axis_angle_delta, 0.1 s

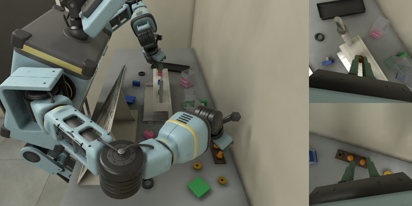R 637 -219 80, 43 26 -87, 50 -86 -1, 34. L 415 258 153, 31 30 -90, 71 -71 1, 12. Base. Camera 389 -760 690, 0 80 -60, 100 0 0

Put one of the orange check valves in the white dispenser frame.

right position: 0.0 0.0 -0.1
left position: 0.0 0.0 -1.9; rotation: -0.48 0.86 -0.15 0.4; gripper: 0.6
base: 0.0 0.0 0.0
